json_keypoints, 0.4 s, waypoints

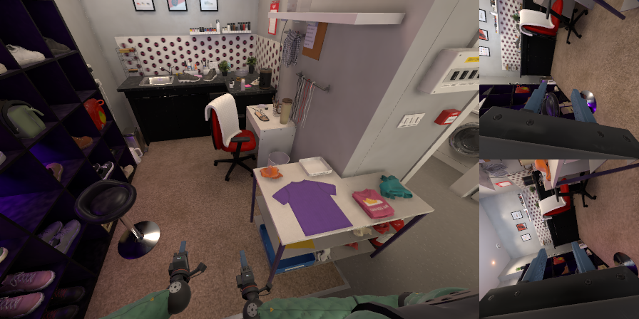R 457 -97 848, 99 0 -14, -14 0 -99, 49. L 518 151 910, 91 0 -41, -41 3 -91, 48. Base. Head -12 40. Camera 140 -16 1710, 75 -16 -64, -21 -98 0
{"right": {"points": [338.2, -97.3, 864.6, 461.9, -97.3, 882.0, 452.2, -97.4, 813.6]}, "left": {"points": [408.8, 151.8, 958.6, 504.4, 152.2, 878.6, 532.2, 150.5, 940.6]}, "base": [0.0, 0.0, 0.000], "head": [-0.207, 0.697]}

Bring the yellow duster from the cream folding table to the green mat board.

{"right": {"points": [337.8, -96.6, 864.5, 461.3, -96.7, 880.5, 452.1, -96.8, 815.1]}, "left": {"points": [351.4, 119.1, 882.9, 462.8, 120.0, 826.7, 475.7, 119.7, 893.4]}, "base": [0.2, 0.0, 0.000], "head": [-0.204, 0.696]}
